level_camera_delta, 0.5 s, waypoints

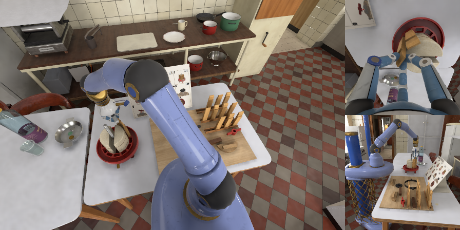R -293 621 419, 2 100 5, -35 5 -94, 4, tips 0 -15 146, 6 5 145, -6 5 145. Base. Head -13 54. Camera 832, 0 81 58, 100 0 0

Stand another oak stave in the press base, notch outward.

R500513500500500500496t500514492i486491490m513491491 B500500500
